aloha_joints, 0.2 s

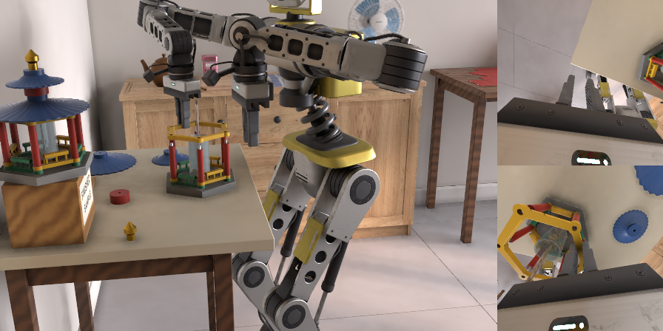R joints 106 35 -103 126 -81 80 -102, 322 -93 953, 0 0 -100, 19 -98 0, 11. L joints 110 79 -94 127 103 -100 39, 321 310 1014, 0 0 -100, -17 -98 0, 22. Torso joints 389. Base. Camera 825 1357 1358, -41 -85 -33, -90 44 -2
[1.926, 1.382, -1.646, 2.225, 1.790, -1.749, 0.684, 0.20, 1.855, 0.607, -1.793, 2.201, -1.417, 1.391, -1.783, 0.10, 0.389, 0.000, 0.000, 0.000]

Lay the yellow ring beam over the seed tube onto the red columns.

[1.926, 1.382, -1.646, 2.225, 1.790, -1.749, 0.684, 0.20, 1.853, 0.607, -1.794, 2.201, -1.419, 1.389, -1.783, 0.00, 0.389, 0.000, 0.000, 0.000]
